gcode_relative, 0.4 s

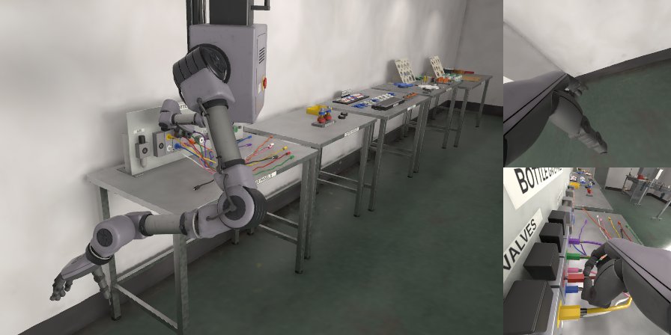R 383 -710 153, 32 -29 -90, -78 -63 -7, 0, tips 13 36 108, 21 53 111, 5 44 64, -12 43 57, -28 40 52. L 309 392 64, 0 0 -100, -100 0 0, 96, tips 15 12 123, 26 -105 124, 5 -106 125, -16 -106 122, -40 -102 103. Base. Camera -230 1215 764, 12 -93 -36, -99 -14 2

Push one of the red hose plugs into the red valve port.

T1 G91 G1 X11.1 Y-3.1 Z3.0
T1 M100 (middle) 0.0 1.0 -1.1
T1 M100 (little) 0.0 0.0 -1.1
M100 (base) -0.2 0.1 0.0
